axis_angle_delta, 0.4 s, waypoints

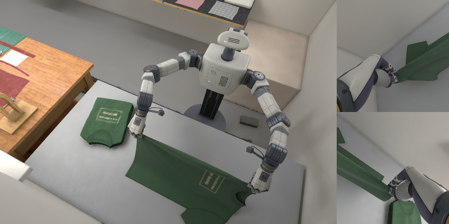R 745 -261 266, 0 0 -100, 100 0 0, 0, tips 15 37 125, 22 50 126, 6 49 126, -12 47 121, -27 49 109. L 745 354 267, 0 1 -100, -100 0 0, 0, tips 16 -36 125, 22 -52 126, 2 -50 125, -12 -47 121, -28 -49 109. Base. Camera 1159 61 1299, -50 -20 -84, -42 90 4

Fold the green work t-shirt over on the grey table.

right position: -0.8 0.0 -2.3; rotation: 0.10 -0.99 -0.01 1.8; thumb: 0.6 4.2 -2.4; index: -0.4 -2.5 -1.3; middle: -0.1 -1.3 -0.7; ring: 0.0 0.0 0.0; little: 0.0 0.1 0.0
left position: -0.9 0.0 -2.2; rotation: -0.42 -0.82 -0.39 1.4; thumb: 0.6 -4.5 -2.5; index: -0.4 2.7 -1.4; middle: 0.3 1.2 -0.7; ring: 0.0 -0.1 0.1; little: 0.0 -0.1 0.0
